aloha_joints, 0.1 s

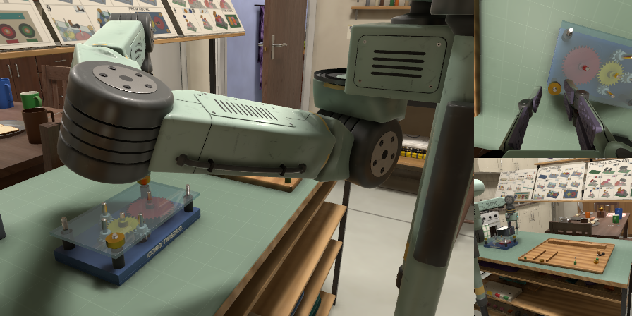R joints -67 103 73 119 70 98 109, 621 32 106, 0 -1 -100, -26 97 -1, 40. Torso joints 600. Base. Camera 127 559 384, 44 -82 -36, -88 -47 0
[-1.165, 1.789, 1.269, 2.079, 1.226, 1.715, 1.906, 0.33, 0.600, 0.000, 0.000, 0.000]

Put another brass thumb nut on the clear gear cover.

[-1.105, 1.850, 1.261, 2.087, 1.170, 1.686, 1.673, 0.37, 0.601, 0.000, 0.000, 0.000]
